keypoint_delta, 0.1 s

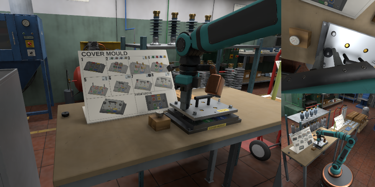R 174 240 629, 0 100 0, 62 0 79, 27. Base. Camera 315, 0 30 95, 100 -1 0

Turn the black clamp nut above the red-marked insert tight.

R500500500500500513499500487 B500500500
